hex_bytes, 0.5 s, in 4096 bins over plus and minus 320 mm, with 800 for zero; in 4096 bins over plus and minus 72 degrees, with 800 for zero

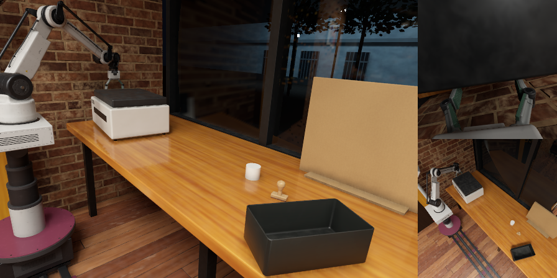R -694 294 2040, 0 100 1, -83 1 -56, 113. Base. Camera 519, 1 30 96, 100 -5 0

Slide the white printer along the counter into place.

8628048037F680A7EF1A78007FF800
